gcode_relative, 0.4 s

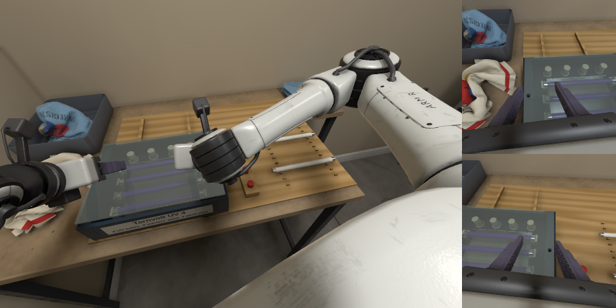R 481 -131 904, 70 -12 -70, -27 -96 -11, 73. L 545 110 905, 67 -23 -71, -22 -97 11, 73. Base. Head -28 47. Camera 141 -37 1272, 60 -32 -73, -47 -88 0

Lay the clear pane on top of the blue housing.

T1 G91 G1 X1.3 Y0.1 Z-5.5 A0.0 B-0.2 C0.2 S70.1
T2 G91 G1 X0.1 Y-0.4 Z-7.1 A-0.3 B-0.2 C0.1 S70.0
